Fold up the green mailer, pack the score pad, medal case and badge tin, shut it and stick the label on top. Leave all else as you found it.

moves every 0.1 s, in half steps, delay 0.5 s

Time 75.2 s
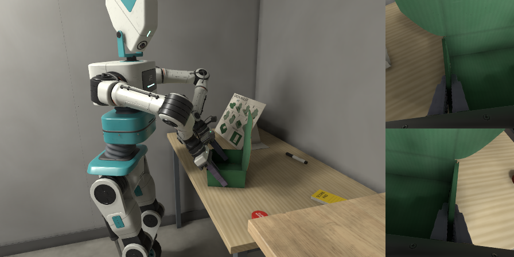C517 R531638491561579492487500401009e487544434 L539635550562578492487500401008e508539616

hold
R500500500
R498494501
R492456503502498506500e495466485
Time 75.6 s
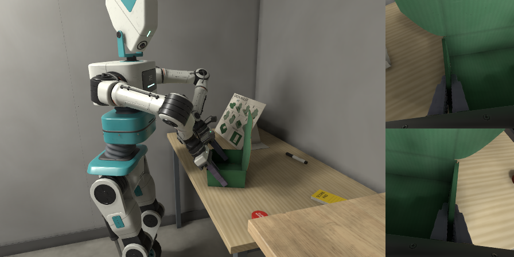C517 R531638491561579492487500401009e487544434 L539635550562578492487500401008e508539616

R489418504505498509500e492430475
R487412506506498511500
R491426510503500509473
R498446518503500509500
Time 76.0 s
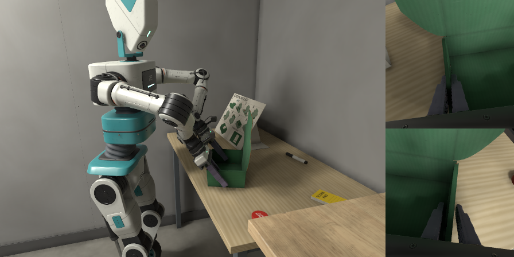C517 R532638491561579492487500401027e487544434 L539635550562578492487500401008e508539616

R505468528503498509500
R516482554508498516500 L501508504
R524490578510498524500e531484553
R529494598514496529500e536494562
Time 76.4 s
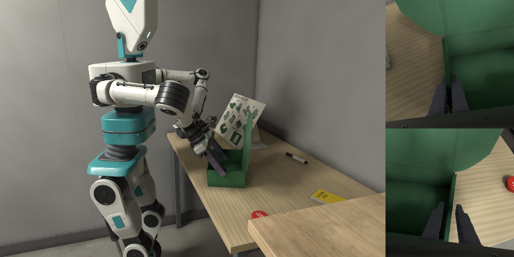C517 R529622492556583496489503401027e484530429 L539635550562578492487500401008e508540616

R531496604515496531500e533504567
R531498604517496530500e531514572
R529496606517494530500
R529496606517494530500
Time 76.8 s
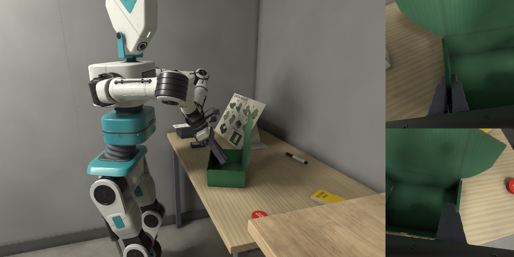C517 R531615501547588500489506401000e488526435 L539635550562578492487500401008e508540616

R526504603513496527500
R522522590510498516500
R515540571
R509538539e503520547
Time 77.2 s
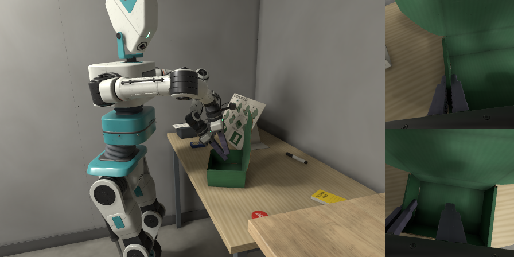C517 R538614524525596511490514402000e495529452 L539635550562578492487500401008e508540616

R506528511
R504520499
R503520495
R501516497
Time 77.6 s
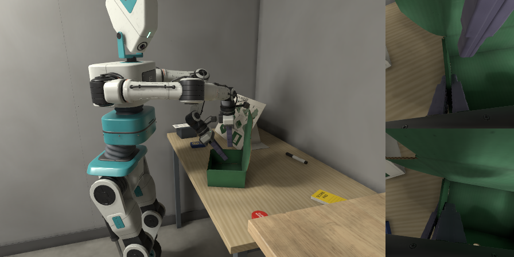C517 R542617545508598520490521403000e498538471 L539635550562578492487500401008e508540616

hold
hold
R503522495 L501508504499500503507
R502526493
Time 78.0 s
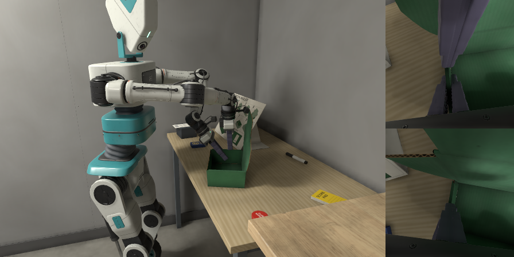C517 R543622549509598520490521403000e498539473 L539635550562578492488500401008e508540616

R501532491 L501512504
R501538491 L501514504
R501544489 L501518504
R501546489 L501520504501500504507
R501548491 L501520504
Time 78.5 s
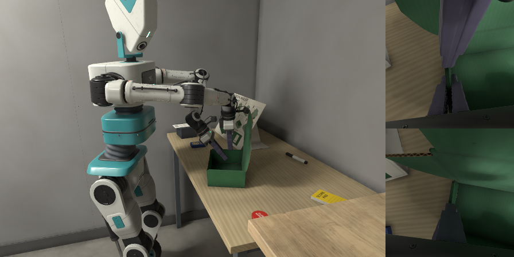C517 R543622549509597521490522403000e498540473 L539635550562578492487499401008e508540616

R501548491 L501520504
hold
hold
hold
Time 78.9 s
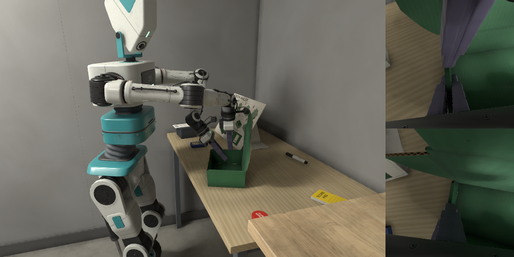C517 R543623549509597522490523403000e498541472 L539636550562578492487500401009e508541616

R503518495 L501512502501500504490
R503488495 L498504501
R501458485e503464491 L498502501
R494434468497500499535 L499502503501498502500
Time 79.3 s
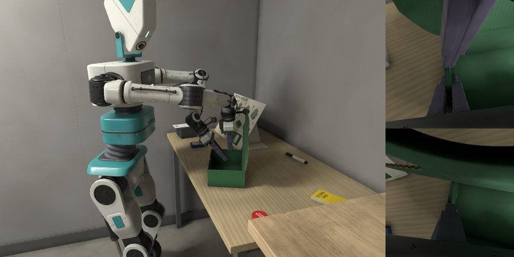C517 R543623549509597523490523403000e498541472 L539636550562578492487500401009e508541616

R476440441 L496502512501494502500
R457454417498496501500 L495502523501490502500
R447454410496486499500 L493502530501486502500
R441450412493474498500e472458410 L490502533501482502500
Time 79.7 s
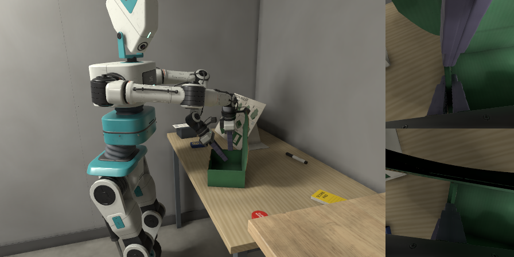C517 R543621548508598520490521403000e498540472 L539636550562578492487500401009e508541616

R438448417491468499500e466454419 L487502538501480502500
R437446420489466499500 L486502541501480502500
R437444420489466499500 L487502542501478502500
R439440419489466499500 L487502542501478502500
